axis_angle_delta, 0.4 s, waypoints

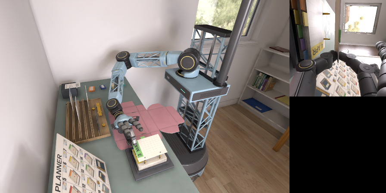R 577 366 103, -14 98 -11, 1 11 99, 0, tips 0 -11 175, 30 96 176, 0 8 177, -30 96 175. Base. Camera 728 865 717, -31 -78 -55, -94 35 3

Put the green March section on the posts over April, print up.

position: -0.1 0.0 -0.4; rotation: -0.51 0.74 -0.44 1.0; thumb: 0.0 1.9 -0.9; index: 0.0 0.0 0.0; middle: 0.0 -3.0 -1.8; ring: 0.0 0.0 0.0
